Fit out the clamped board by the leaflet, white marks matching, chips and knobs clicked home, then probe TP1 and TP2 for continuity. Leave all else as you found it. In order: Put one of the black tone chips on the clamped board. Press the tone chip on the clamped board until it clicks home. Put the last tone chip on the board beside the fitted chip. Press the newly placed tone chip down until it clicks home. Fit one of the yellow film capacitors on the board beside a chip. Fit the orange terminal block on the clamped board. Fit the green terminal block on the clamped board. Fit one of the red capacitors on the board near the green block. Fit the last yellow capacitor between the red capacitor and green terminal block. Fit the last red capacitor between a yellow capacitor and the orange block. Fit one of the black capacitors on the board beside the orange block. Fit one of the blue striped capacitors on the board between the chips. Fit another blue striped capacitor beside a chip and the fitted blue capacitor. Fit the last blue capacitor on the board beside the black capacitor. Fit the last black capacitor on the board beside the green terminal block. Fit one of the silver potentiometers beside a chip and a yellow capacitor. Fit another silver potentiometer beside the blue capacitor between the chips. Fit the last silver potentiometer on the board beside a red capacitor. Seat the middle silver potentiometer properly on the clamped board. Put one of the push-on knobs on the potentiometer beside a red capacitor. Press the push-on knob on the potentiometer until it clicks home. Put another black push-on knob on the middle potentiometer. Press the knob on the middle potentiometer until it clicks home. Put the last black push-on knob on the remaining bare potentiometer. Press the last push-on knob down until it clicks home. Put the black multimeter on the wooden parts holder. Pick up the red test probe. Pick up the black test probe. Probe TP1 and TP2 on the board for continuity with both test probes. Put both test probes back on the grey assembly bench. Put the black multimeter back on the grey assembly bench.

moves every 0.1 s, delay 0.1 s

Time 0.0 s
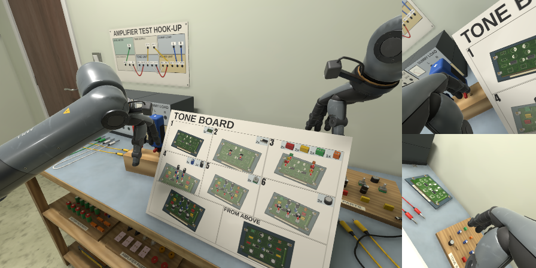C524 R575541344500600499514501599096t517487622i529606624m506607625r482607621e619543264 L463559359500600501485501401096t517513622i529394623m506393625r482393621e395560290 E509523

hold
R506500502
R515500505
R523501504500503500500
R527502499500506500500
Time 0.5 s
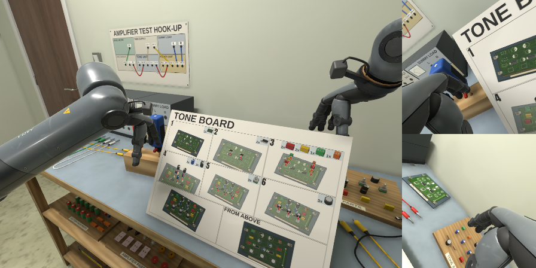C524 R580541345500600499515501599096t517487622i529606623m506607625r482607621e620543263 L463559359500600501485501401096t517513622i529394623m506393625r482393621e395560290 E509523

R528504492500511500500
R528505485500515500500
R529506481500517500500
R529506481500517499500
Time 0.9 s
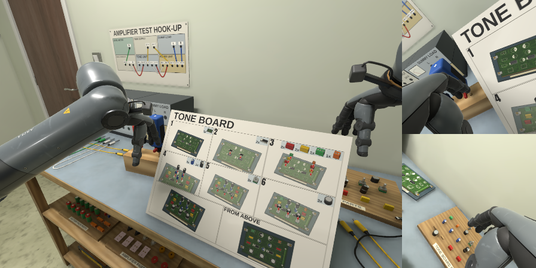C524 R592543341499600499533501595096t517487622i529606623m506607625r482607621e623543256 L463559359500600501485501401096t517513622i529394623m506393625r482393621e395560290 E509523

R528506481500517499500
R528506481500518500500
R529507481500518500500
R529506481500517500500
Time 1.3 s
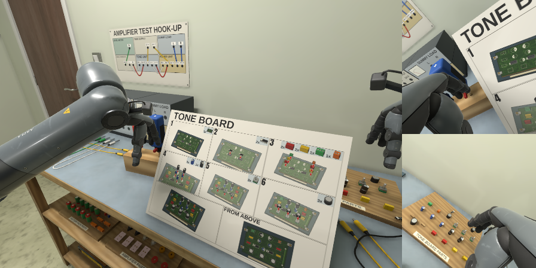C524 R604546333499600500556500583096t517487622i529606623m506607625r482607621e627542245 L463559359500600500485501401096t517513622i529394623m506393625r482393621e395560290 E509523

R528506481500517500500
R528506482500518500500
R527506483500517499500
R524506484500514499500
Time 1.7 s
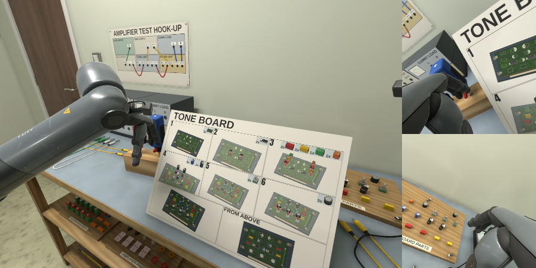C524 R616549325499600501576500565096t517487622i529606623m506607625r482607621e628539235 L463559359500600501485501401096t517513622i529394623m506393625r482393621e395560290 E509523

R518505487499511500500
R513502491499508500500
R508501495500505500500
R503501498
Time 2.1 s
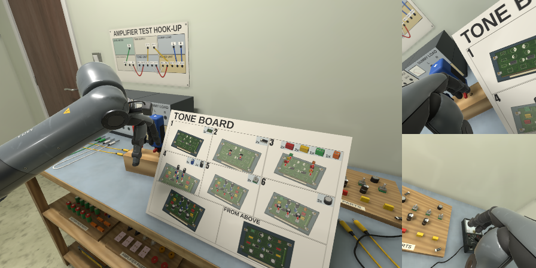C524 R624550321500600500585500553096t517487622i529606623m506607625r482607621e628537229 L463559359500600501485501401096t517513622i529394623m506393625r482393621e395560290 E509523

hold
hold
L500499500
R500497500 L500497500
R500492500e500493502 L500492500e500492500
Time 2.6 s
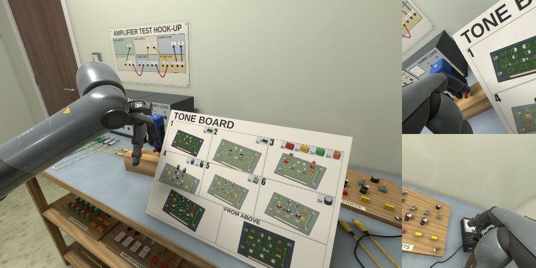C524 R624551320500600500585500552096t517487622i529606623m506607625r482607621e628537229 L463559359500600501485501401096t517513622i529394623m506393625r482393621e395560290 E509523

R500486500e500486501 L500487500e499486499
R499482500e500481500 L500482499e499482499
R499479500e500481502 L500479499e500480500
R500475500e500481504 L500474500e502478502
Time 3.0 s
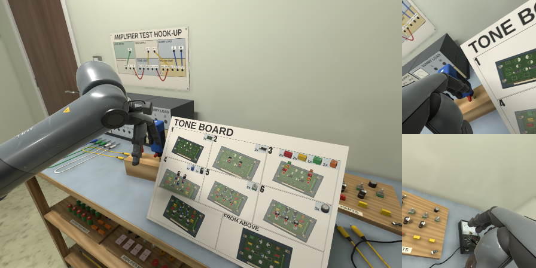C524 R624550320500600500585500552096t517487622i529606623m506607625r482607621e628538229 L463559359500600501485501401096t517513622i529394623m506393625r482393621e395561290 E509523

R501477500e500481502 L500476500e501479501
R500479500e500480501 L500480500e500481500
R500480499e500479500 L499481500e500480500
R500479500e500478500 L499480500e500479500
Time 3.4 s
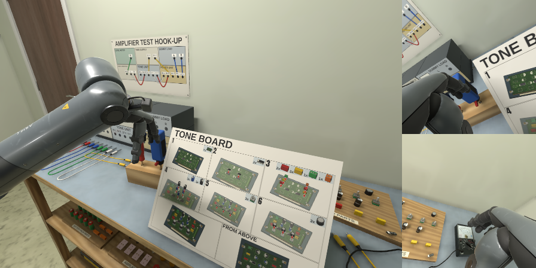C524 R624549320500600500585500552096t517487622i529606623m506607625r482607621e628539230 L463558359500600501485501401096t517513622i529394623m506393625r482393621e396560291 E509523

R500479500e500478500 L500479500e500478500
R500478500e500478500 L500478500e500478500
R500478500e500478500 L500478500e500478500
R500478500e500477500 L500478500e500478500
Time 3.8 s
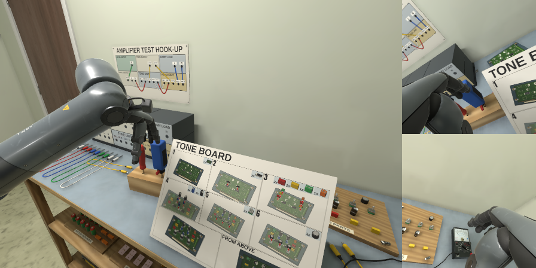C524 R624549320500600500585500552096t517487622i529606623m506607625r482607621e628539230 L463558359500600501485501401096t517513622i529394623m506393625r482393621e396561290 E509523

R500476500e500477500 L500476500e500477500
R500476499e500477500 L500477499e500477500
R500478499e500477500 L500478499e500477499
R500479500e500477500 L500478500e500477500
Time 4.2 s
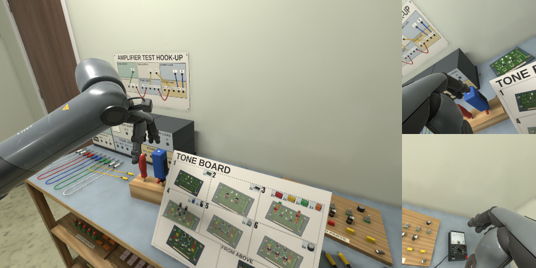C524 R624549320500600500585500552096t517487622i529606623m506607625r482607621e628539230 L463558359500600500485501401096t517513622i529394623m506393625r482393621e396561291 E509523

R500477500e500477500 L500477500e500477500
R500478500e500477500 L500478500e500478500
R500478500e500477500 L500478500e500478500
R500477500e500477501 L500476500e500477500
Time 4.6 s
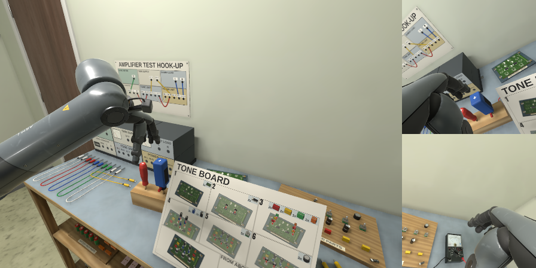C524 R624549320500600500585500552096t517487622i529606623m506607625r482607621e628539230 L463558359500600500485501401096t517513622i529394623m506393625r482393621e396561290 E509523

R500477500e500477500 L500477500e500477500
R500481500e500477498 L500481500e499479498
R500486500e500479497 L500487500e498483498
R499492500e500488497 L500492500e499489498
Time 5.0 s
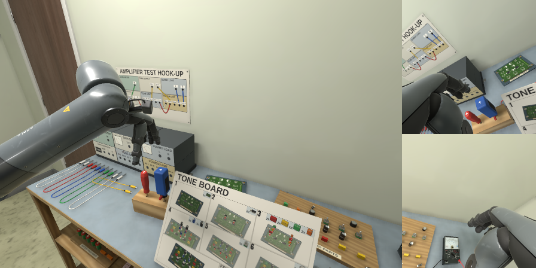C524 R624550320500600500585500552096t517487622i529606623m506607625r482607621e628539229 L463559359500600501485501401096t517513622i529394623m506393625r482393621e395561290 E509523

R499497499e500497499 L500496500
Re500501500
L500499500
hold
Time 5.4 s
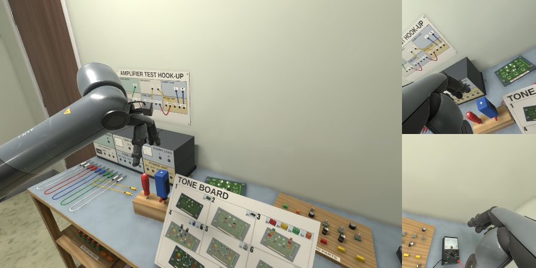C524 R624551320500600500585500552096t517487622i529606623m506607625r482607621e628538229 L463559359500600501485501401096t517513622i529394623m506393625r482393621e395560290 E509523

R500499500
hold
B500500505
B500500514
B500500526
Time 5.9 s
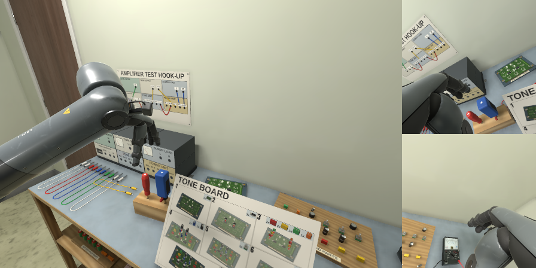C524 R624551320500600500585500552096t517487622i529606623m506607625r482607621e628538228 L463559359500600501485501401096t517513622i529394623m506393625r482393621e395560290 E509523

R498499501 L498500500 B500500537
L497500500 B500500546
B500500554
B500500560
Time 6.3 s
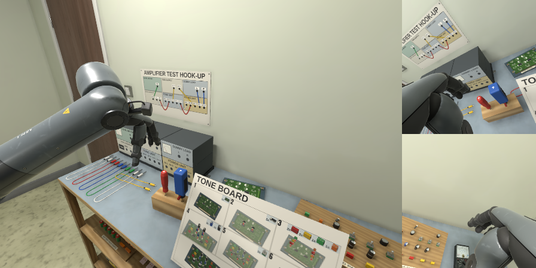C524 R624551321500600500585500552096t517487622i529606623m506607625r482607621e629538227 L462559359500600501485501401096t517513622i529394623m506393625r482393621e396560292 E509523

R499500500 L499499499 B500500566
B500500572
B500500576
R499499500 B500500579
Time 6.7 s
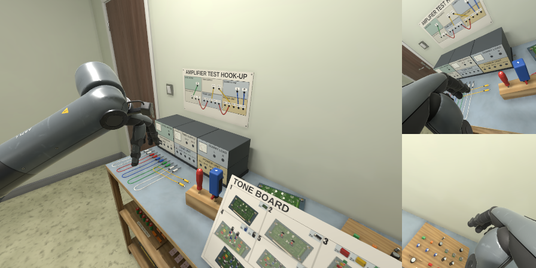C524 R624551321500600500585500552096t517487622i529606623m506607625r482607621e629538226 L462559359500600501485501401096t517513622i529394623m506393625r482393621e397560292 E509523

R499499500 L499500500 B500500582
B500500582
B500500580
B500500577
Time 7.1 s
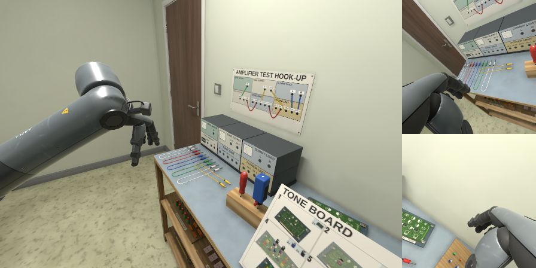C524 R624551321500600500585500552096t517487622i529606623m506607625r482607621e629538226 L462559359500600500485501401096t517513622i529394623m506393625r482393621e397560292 E509523

B500500574
B500500569
B500500563
B500500554
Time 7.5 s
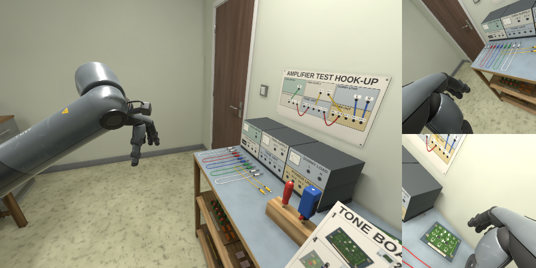C524 R624551321500600500585500552096t517487622i529606623m506607625r482607621e629538227 L462559359500600501485501401096t517513622i529394623m506393625r482393621e397560292 E509523

R501500499 B500500546
L502500499 B500500537
R502500499 B500500527
L502499500 B500500517
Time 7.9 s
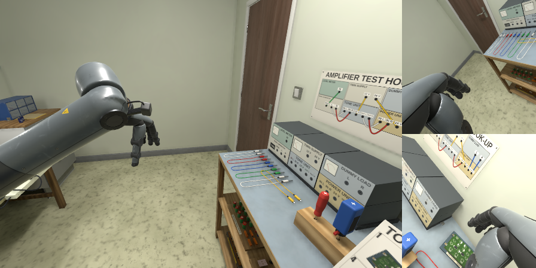C524 R624551321500600500585500552096t517487622i529606623m506607625r482607621e629538228 L462559359500600501485501401096t517513622i529394623m506393625r482393621e396560291 E509523

R502500498 L502499500 B500500508
B504500503
B511500505
B520500510
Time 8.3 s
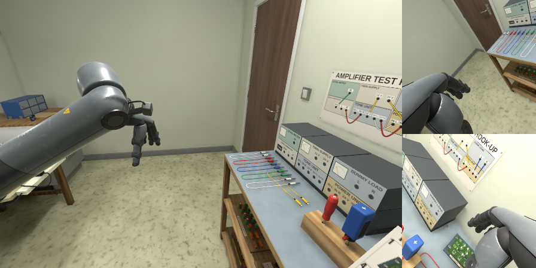C524 R624551320500600501585500552096t517487622i529606623m506607625r482607621e628538229 L463559359500600501485501401096t517513622i529394623m506393625r482393621e395560290 E509523

B529500515
B538501519
B545501524
R499500503 L499501502 B551501526
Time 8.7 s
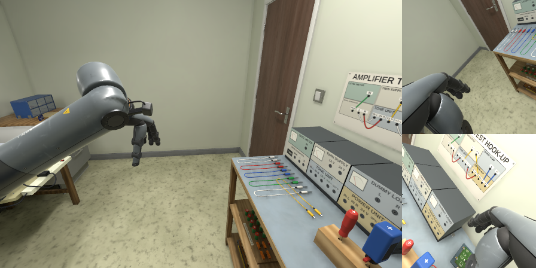C524 R624551320500600501585500552096t517487622i529606623m506607625r482607621e628538225 L463559359500600501485501401096t517513622i529394623m506393625r482393621e395560289 E509523

B557501528
B562502531
B565502534
B567502533
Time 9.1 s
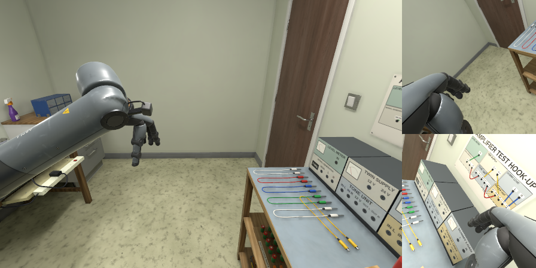C524 R624551321500600501585500552096t517487622i529606623m506607625r482607621e628538225 L462559359500600501485501401096t517513622i529394623m506393625r482393621e395560288 E509523

B569502533
B569502534
B568502534
B566502533
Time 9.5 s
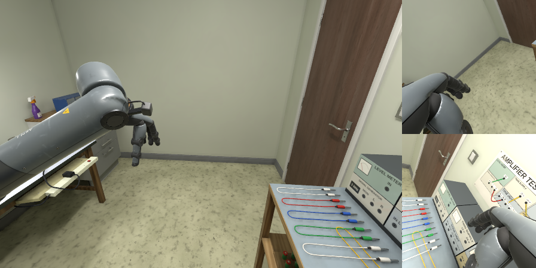C524 R624551320500600500585500552096t517487622i529606623m506607625r482607621e628538224 L462559359500600501485501401096t517513622i529394623m506393625r482393621e395560287 E509523

B562502531
B557502529
R499499498 B552502525
B545501521
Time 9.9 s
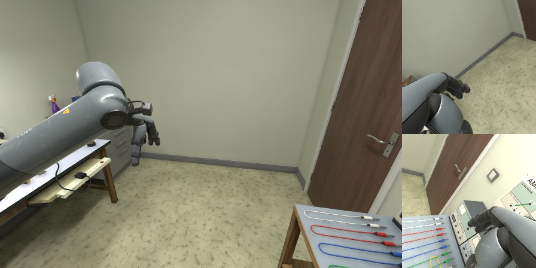C524 R624551320500600500585500552096t517487622i529606623m506607625r482607621e628538224 L462560359500600500485500401096t517513622i529394623m506393625r482393621e395560287 E509523

B538501517
R501499496 L501499498 B530501514
B521501511
B513501505
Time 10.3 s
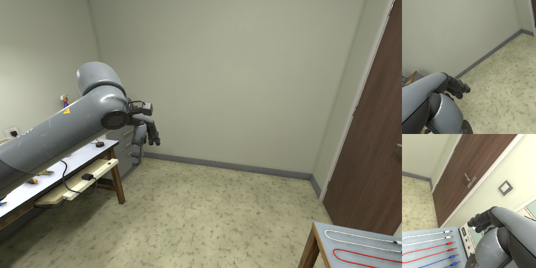C524 R624551320500600500585500552096t517487622i529606623m506607625r482607621e628538227 L463560359500600500485500401096t517513622i529394623m506393625r482393621e395560288 E509523

B504501501
L500498496 B495501499
R500499497 B486501499
B478501500
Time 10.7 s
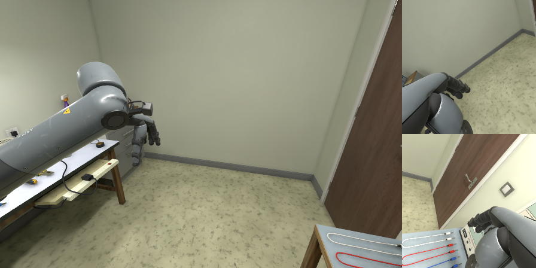C524 R624551320500600500585500552096t517487622i529606623m506607625r482607621e628538229 L463560359500600500485500401096t517513622i529394623m506393625r482393621e395560290 E509523

B471500501
B463500502
B456500500
B450500497
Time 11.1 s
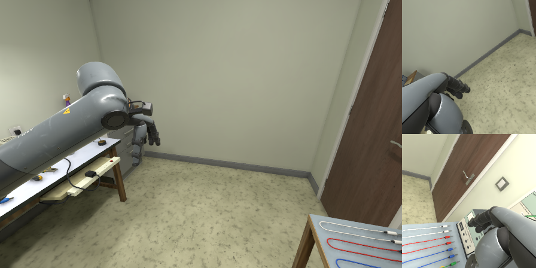C524 R624551320500600500585500552096t517487622i529606623m506607625r482607621e629538231 L463560359500600500485500401096t517513622i529394623m506393625r482393621e395560291 E509523

B444500496
B439500495
B435500494
B433501493
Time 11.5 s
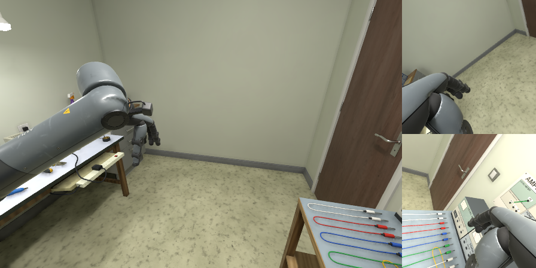C524 R624551320500600500585500552096t517487622i529606623m506607625r482607621e629538232 L463559359500600500485500401096t517513622i529394623m506393625r482393621e395560293 E509523

B431501493
B429501494
B429500495
B430500494
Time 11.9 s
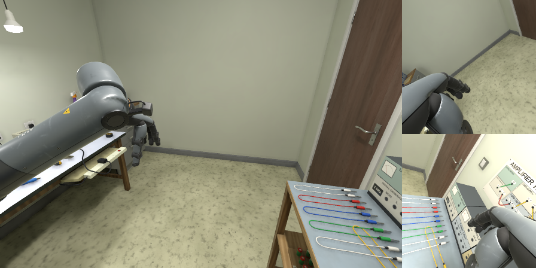C524 R624551320500600500585500552096t517487622i529606623m506607625r482607621e629538233 L463559359500600500485501401096t517513622i529394623m506393625r482393621e395560293 E509523

B431500494
B434501493
B438501494
B443500495
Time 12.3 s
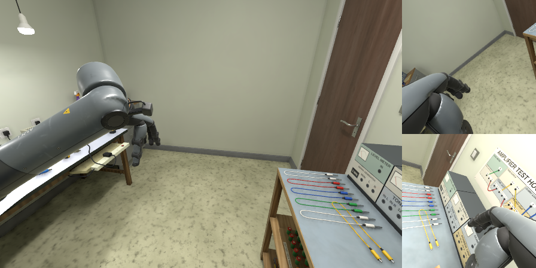C524 R624551320500600500585500552096t517487622i529606623m506607625r482607621e629538233 L463559359500600501485501401096t517513622i529394623m506393625r482393621e395560293 E509523

B448500497
B454500496
B461500496
B468500497
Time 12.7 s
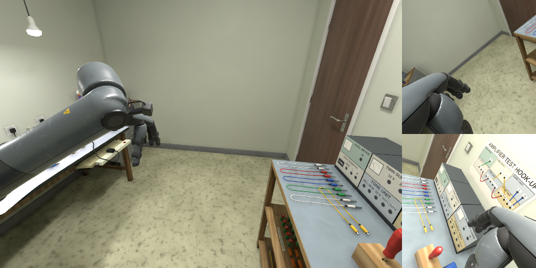C524 R624551320500600500585500552096t517487622i529606623m506607625r482607621e629538232 L463559359500600501485501401096t517513622i529394623m506393625r482393621e396560292 E509523

B476500498
B484500498
L500501503 B493500499
hold
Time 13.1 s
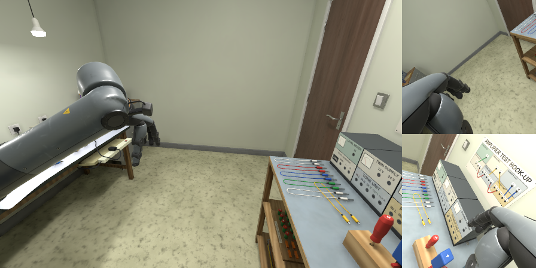C524 R624551320500600501585500552096t517487622i529606623m506607625r482607621e629538230 L463559359500600501485501401096t517513622i529394623m506393625r482393621e395560291 E509523

hold
hold
hold
hold
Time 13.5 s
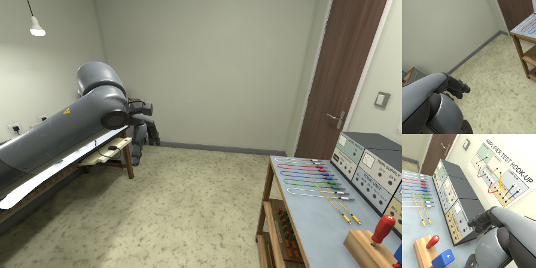C524 R624551320500600500585500552096t517487622i529606623m506607625r482607621e628538228 L463559359500600500485500401096t517513622i529394623m506393625r482393621e395560289 E509523

hold
hold
hold
hold
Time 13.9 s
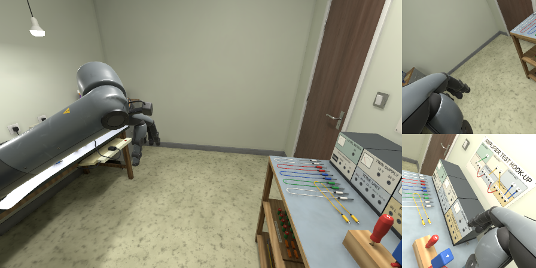C524 R624551320500600500585500552096t517487622i529606623m506607625r482607621e629538229 L463559359500600501485501401096t517513622i529394623m506393625r482393621e395560290 E509523

hold
E491501
E471504
E443508
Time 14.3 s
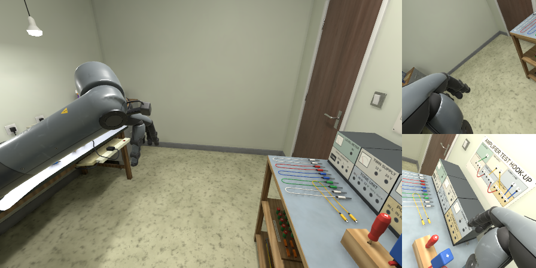C524 R622551323500600500584500554096t517487622i529606623m506607625r482607621e628538231 L460559358500600501487501401096t517513622i529394623m506393625r482393621e394560288 E508523

E412512
E384515
E361518
E345520
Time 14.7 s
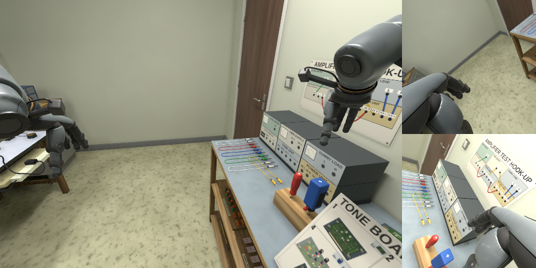C527 R577549360500600500558500581096t517487622i529606623m506607625r482607621e617536278 L413558333500600501525501403096t517513622i529394623m506393625r482393621e378558242 E486526

E337521
E338521
E348520
E366518
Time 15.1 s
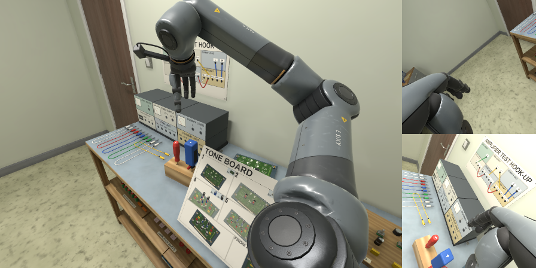C532 R473547377500600500493500600096t517487622i529606623m506607625r482607621e557534339 L365556251500600501581501442096t517513622i529394623m506393625r482393621e396556159 E446532

E390515
E420511
E453506
hold
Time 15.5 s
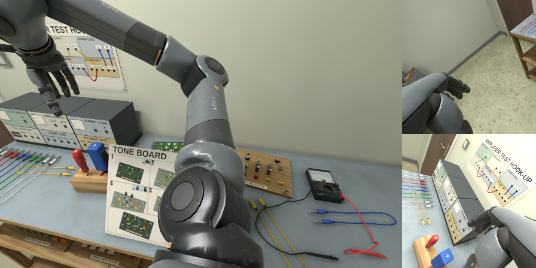C536 R409546348500600500449500586096t517487622i529606623m506607625r482607621e500533352 L369554187499600500599501484096t517513622i529394623m506393625r482393621e437555119 E420535

hold
hold
hold
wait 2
R497500510500504500500
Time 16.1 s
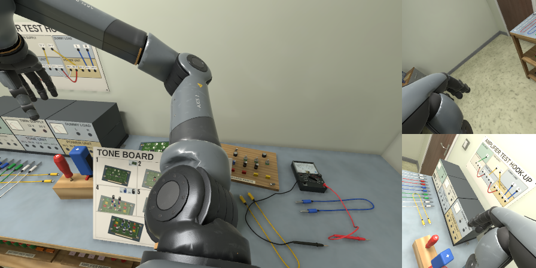C536 R403546344500600500445500583096t517487622i529606623m506607625r482607621e495533351 L371554181499600500599501489096t517513622i529394623m506393625r482393621e443555116 E417535

R495500522500508500500
R495501534500512500500
R499504543500515500500
R506508547500517500500
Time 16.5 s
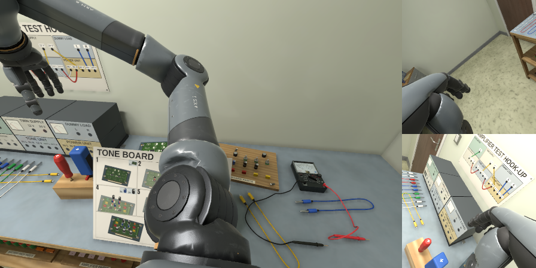C536 R402546352500600500454500589096t517487622i529606623m506607625r482607621e492534352 L371554181499600500599501489096t517513622i529394623m506393625r482393621e443555116 E417535

R513510548501518500500
R520512546501518500500
R525515543501518500500
R529517539501518500500
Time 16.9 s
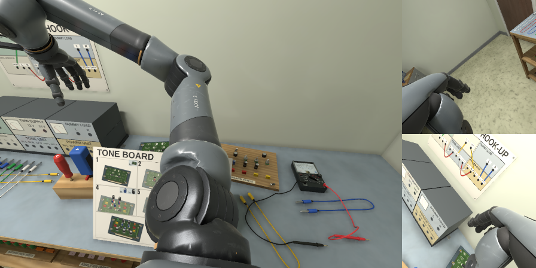C536 R406550372500600499479501598096t517487622i529606623m506607625r482607621e495533352 L371554181499600500599501489096t517513622i529394623m506393625r482393621e443555116 E417535

R532518536500518500500
R534519534500518500500
R536519531501518500500
R539520527501518500500
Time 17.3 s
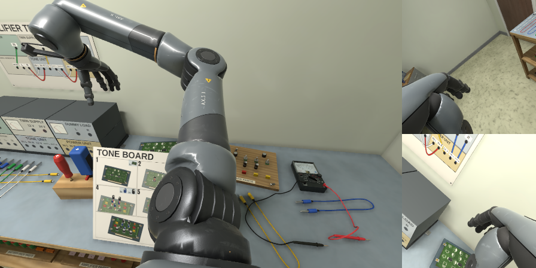C536 R419558388500600499506501600096t517487622i529606623m506607625r482607621e504529350 L371554181499600500599501489096t517513622i529394623m506393625r482393621e443555116 E417535

R540521525500518500500
R541521523500518500500
R542521522500519500500
R543522519500518500500
